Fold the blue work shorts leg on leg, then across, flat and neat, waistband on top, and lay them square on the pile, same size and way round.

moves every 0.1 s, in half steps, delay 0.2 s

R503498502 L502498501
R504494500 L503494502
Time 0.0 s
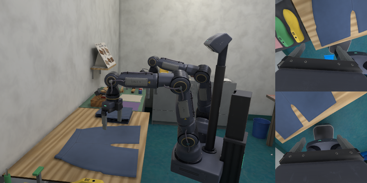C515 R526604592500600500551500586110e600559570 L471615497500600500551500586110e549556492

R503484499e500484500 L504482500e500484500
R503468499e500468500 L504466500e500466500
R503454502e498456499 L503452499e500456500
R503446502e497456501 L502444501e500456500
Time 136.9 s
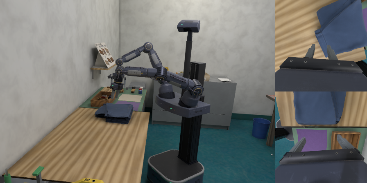C515 R458627739498598479400498502110e526535774 L455633662479598504554508584034e545577650

L473556498509470508500
L479552499508472507500
L484550500508474507500
L490546501506476506500e497528493
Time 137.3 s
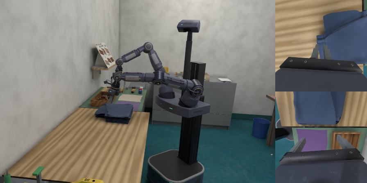C515 R458627739498598479400498502110e526535774 L448644662473596505535505594016e542585652

L494542499506478506500
L497536501506482506500
L500534500504486505500
L502524501
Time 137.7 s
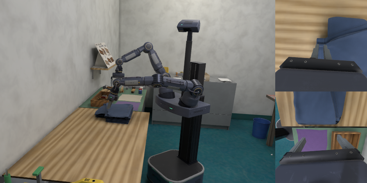C515 R458627739498598479400498502110e526535774 L444654662468595504518502598016e541590651

L501514498
L501512498500498500500
L503516499
L502520501
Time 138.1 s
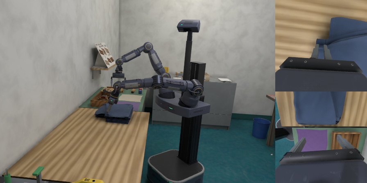C515 R458627739498598479400498502110e526535774 L444660662466594504511500599016e541592650

L502520501
L500520500
L503518499
L503516499
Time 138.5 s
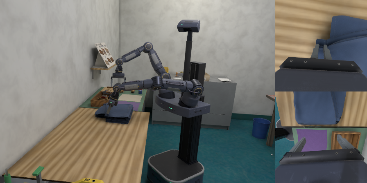C515 R458627739498598479400498502110e526535774 L443664662466594504510500599016e540595651

L503512499
L503506499
hold
hold
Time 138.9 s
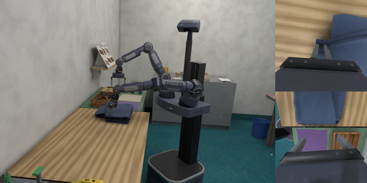C515 R458627739498598479400498502110e526535774 L443668662466594504510500599016e540597652

L504490498498502499500
L505476499
L505464499499502497500
L507456500499504497500
L509452501499504497500
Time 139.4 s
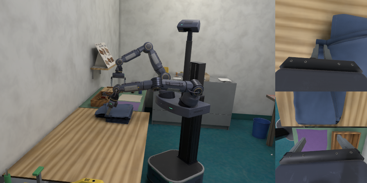C515 R457627739498598479400498502110e526535774 L443666662466594503511500599016e540596652

L512450500499504497514
L514446499498504496500
L516446500498504496530
L519444500499504495500
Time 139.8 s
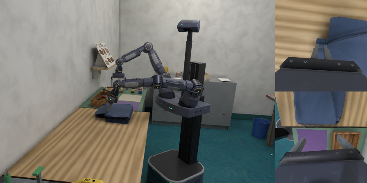C515 R458627739498598479400498502110e526535774 L444657662469595504514501599016e541592652

L522444499499504495524
L526442499499506495500
L531442500499506495518
L533446499499504495500
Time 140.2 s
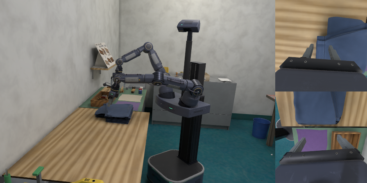C515 R458627739498598479400498502110e526535774 L447646662472596503517502599060e542585652

L535448500498504496518
L538450499498504496500e517466480
L539452498499506495519
L540456499499506495500
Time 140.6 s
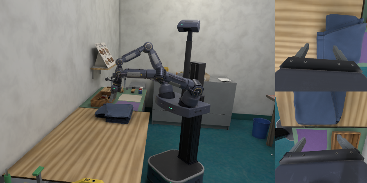C515 R458627739498598479400498502110e526535774 L453635662475597503520502598091e546576649

L542460500499504495500
L542462500498504496500
L540466499499504497500
L539470500500504496500
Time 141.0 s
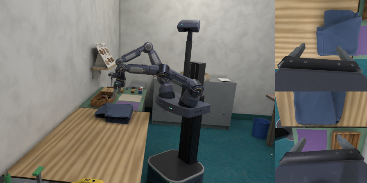C515 R458627739498598479400498502110e526535774 L461626662479598502524503597110e550569645

L538474499
L535476500499502497500
L529482499499502497500
L519488500
